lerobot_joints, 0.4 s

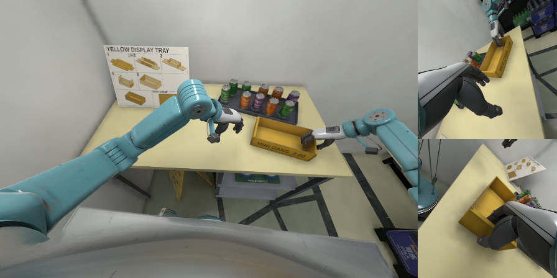R joints 46 49 -37 54 96 -78 -87, 489 -413 881, 0 0 -100, 29 96 0, 26, tips 15 26 125, 21 67 126, 4 67 125. L joints 48 13 -51 113 39 -87 15, 421 -29 1013, 1 -2 -100, -60 80 -2, 67, tips 15 -6 125, 21 -88 125, 5 -88 125. Torso joints 374. Base. Camera 118 7 1419, 56 6 -83, 10 -99 0
{"right_j1.pos": 45.9, "right_j2.pos": 49.0, "right_j3.pos": -37.1, "right_j4.pos": 53.8, "right_j5.pos": 96.5, "right_j6.pos": -77.7, "right_j7.pos": -87.4, "right_grip.pos": 27, "right_thumb_x.pos": 15.2, "right_thumb_y.pos": 26.4, "right_thumb_z.pos": 124.6, "right_index_x.pos": 21.2, "right_index_y.pos": 67.2, "right_index_z.pos": 125.6, "right_middle_x.pos": 4.2, "right_middle_y.pos": 66.7, "right_middle_z.pos": 124.9, "left_j1.pos": 47.6, "left_j2.pos": 13.3, "left_j3.pos": -51.0, "left_j4.pos": 112.7, "left_j5.pos": 38.9, "left_j6.pos": -86.6, "left_j7.pos": 14.7, "left_grip.pos": 70, "left_thumb_x.pos": 15.0, "left_thumb_y.pos": -6.0, "left_thumb_z.pos": 124.5, "left_index_x.pos": 21.2, "left_index_y.pos": -87.8, "left_index_z.pos": 125.1, "left_middle_x.pos": 4.6, "left_middle_y.pos": -88.3, "left_middle_z.pos": 125.1, "t1.pos": 374.1, "forward.pos": 0.0, "left.pos": 0.0, "turn_left.pos": 0.0}

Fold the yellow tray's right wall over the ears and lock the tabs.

{"right_j1.pos": 49.8, "right_j2.pos": 52.0, "right_j3.pos": -38.1, "right_j4.pos": 59.4, "right_j5.pos": 97.6, "right_j6.pos": -82.2, "right_j7.pos": -82.9, "right_grip.pos": 33, "right_thumb_x.pos": 15.2, "right_thumb_y.pos": 23.4, "right_thumb_z.pos": 124.6, "right_index_x.pos": 21.2, "right_index_y.pos": 70.2, "right_index_z.pos": 125.6, "right_middle_x.pos": 4.1, "right_middle_y.pos": 70.7, "right_middle_z.pos": 125.9, "left_j1.pos": 47.5, "left_j2.pos": 13.3, "left_j3.pos": -51.1, "left_j4.pos": 112.7, "left_j5.pos": 38.9, "left_j6.pos": -86.5, "left_j7.pos": 14.6, "left_grip.pos": 70, "left_thumb_x.pos": 14.7, "left_thumb_y.pos": -6.3, "left_thumb_z.pos": 124.5, "left_index_x.pos": 21.2, "left_index_y.pos": -87.6, "left_index_z.pos": 125.3, "left_middle_x.pos": 4.7, "left_middle_y.pos": -88.3, "left_middle_z.pos": 125.0, "t1.pos": 374.9, "forward.pos": 0.0, "left.pos": -0.1, "turn_left.pos": 0.0}
